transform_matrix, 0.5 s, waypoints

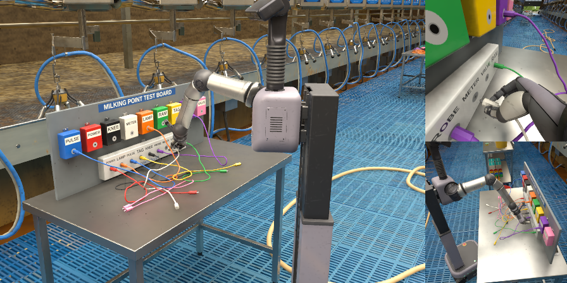R 522 -493 872, 65 -24 -72, -53 -82 -21, 4, tips 12 26 104, 13 48 105, 6 38 53, -8 36 47. Base. Camera 120 1473 1530, 10 -95 -30, -100 -10 0
matrix: 0.545 -0.532 0.648 0.522 -0.519 -0.821 -0.237 -0.493 0.658 -0.207 -0.724 0.872; gripper: 0.004; thumb: 0.012 0.026 0.104; index: 0.013 0.048 0.105; middle: 0.006 0.038 0.053; ring: -0.008 0.036 0.047
base: 0.000 0.000 0.000

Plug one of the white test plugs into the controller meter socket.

matrix: 0.566 -0.539 0.624 0.534 -0.535 -0.816 -0.219 -0.503 0.627 -0.209 -0.750 0.873; gripper: 0.000; thumb: 0.013 0.039 0.101; index: 0.015 0.036 0.100; ring: -0.008 0.035 0.047
